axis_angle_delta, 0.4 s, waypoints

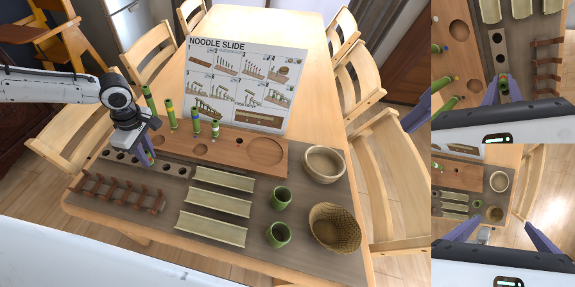R 409 -285 1074, 0 0 -100, 0 -100 0, 128. L 421 308 767, 0 0 -100, -100 1 0, 24. Base. Head 14 52. Camera 143 18 1279, 60 15 -79, 24 -97 0

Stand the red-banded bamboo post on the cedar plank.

left position: 0.6 -2.0 3.7; rotation: -0.22 -0.97 0.00 0.1; gripper: 0.0
base: 0.0 0.0 0.0
head: 0.1 -0.1
